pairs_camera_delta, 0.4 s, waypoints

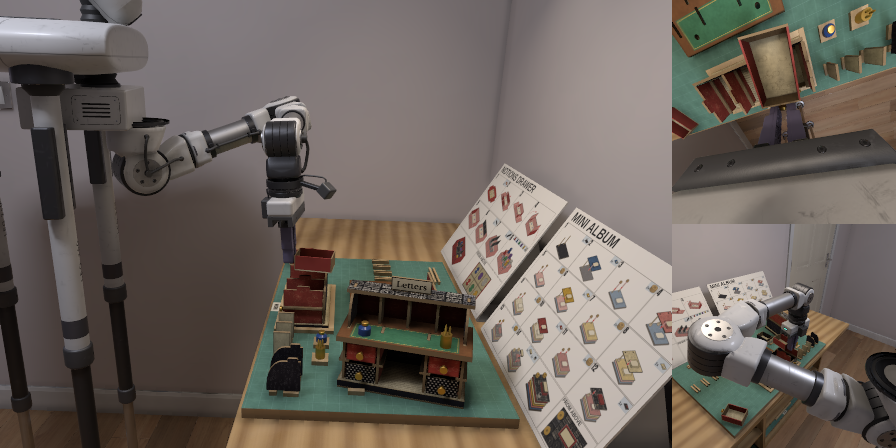R -89 60 1017, 4 96 29, -14 29 -95, 9. Base. Camera 506, 3 -96 -29

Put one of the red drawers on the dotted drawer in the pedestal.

position x=-22 y=+23 z=-16 rotation rx=-0.3 ry=-6.5 rz=-2.1 grip=-9 | base forward=+0 left=+0 turn_left=+0.0
